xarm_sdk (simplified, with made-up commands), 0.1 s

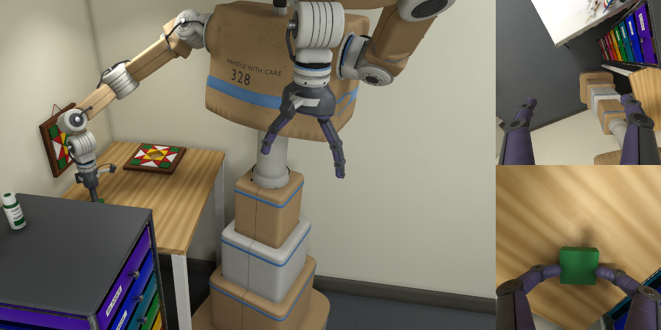R 349 -478 25, 0 0 -100, 53 85 0, 47, tips 0 -32 132, 0 32 132. L 410 257 480, 0 0 -100, 0 -100 0, 126, tips 0 75 146, 0 -74 147. Base. Camera 983 475 840, -74 -42 -53, -51 86 3
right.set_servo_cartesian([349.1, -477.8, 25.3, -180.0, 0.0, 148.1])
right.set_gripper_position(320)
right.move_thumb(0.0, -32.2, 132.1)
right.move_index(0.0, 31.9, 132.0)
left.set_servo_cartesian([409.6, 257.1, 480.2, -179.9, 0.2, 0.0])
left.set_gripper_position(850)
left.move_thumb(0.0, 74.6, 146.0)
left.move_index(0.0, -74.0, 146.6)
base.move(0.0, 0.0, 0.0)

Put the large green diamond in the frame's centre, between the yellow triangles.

right.set_servo_cartesian([338.5, -478.4, 47.3, -180.0, -0.1, 148.1])
right.set_gripper_position(219)
right.move_thumb(0.0, -27.2, 130.1)
right.move_index(0.0, 24.9, 130.0)
left.set_servo_cartesian([409.8, 257.4, 480.1, -179.9, 0.2, 0.0])
base.move(0.1, -0.1, 0.0)
